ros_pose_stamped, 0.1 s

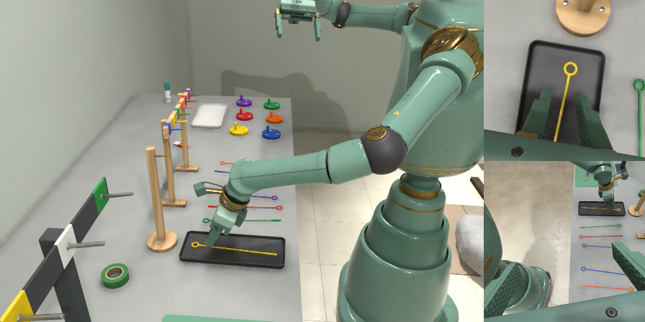R 435 -38 1231, -22 75 -62, 93 36 11, 110. L 556 488 842, 42 3 -91, 8 -100 0, 30. Camera 286 1226 1508, 22 -84 -50, -97 -25 0
right_pose: {position: {x: 0.4352, y: -0.0384, z: 1.2312}, orientation: {x: -0.487, y: -0.758, z: -0.286, w: 0.327}}
right_gripper: {position: 0.1100}
left_pose: {position: {x: 0.5562, y: 0.4885, z: 0.8420}, orientation: {x: -0.976, y: -0.038, z: -0.216, w: 0.008}}
left_gripper: {position: 0.0304}

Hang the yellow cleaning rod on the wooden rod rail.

left_pose: {position: {x: 0.5582, y: 0.4881, z: 0.8363}, orientation: {x: -0.976, y: -0.042, z: -0.213, w: 0.006}}
